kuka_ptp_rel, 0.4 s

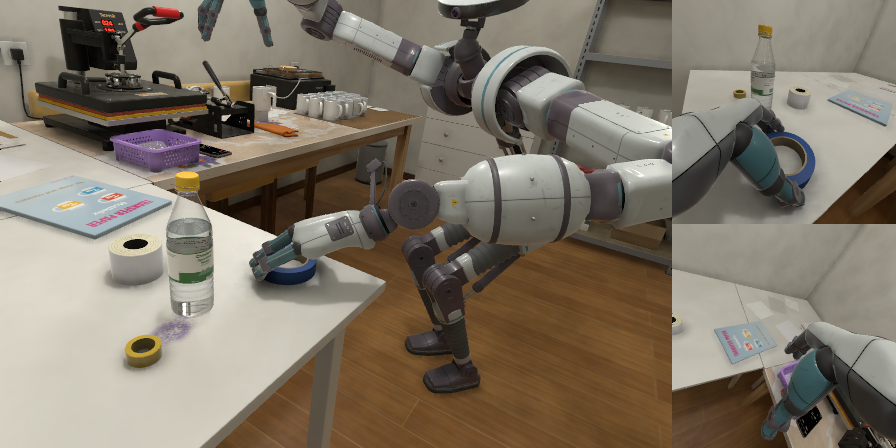R joints 143 20 -77 89 -109 95 -114, 810 66 380, 0 0 -100, 100 0 0, 119, tips 21 -14 152, 30 130 154, 6 130 155. L joints 2 84 20 111 58 -24 77, 715 500 23, 38 -54 -75, -87 -49 -8, 106, tips 22 5 153, 30 -121 154, 6 -121 154. Torso joints 267. Camera 806 1179 410, -23 -88 -41, -97 20 10

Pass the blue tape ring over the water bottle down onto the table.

R: PTP_REL {A1 0.02, A2 0.09, A3 0.04, A4 0.14, A5 0.02, A6 0.03, A7 0.06}
L: PTP_REL {A1 -0.24, A2 -1.62, A3 5.64, A4 0.84, A5 5.57, A6 -4.95, A7 -5.55}
L: GRIP(89.1)
L: SET_thumb({thumb_x -0.7, thumb_y -6.0, thumb_z 0.1})
L: SET_index({index_x -0.6, index_y 5.1, index_z 0.6})
L: SET_middle({middle_x 0.8, middle_y 3.6, middle_z 0.5})
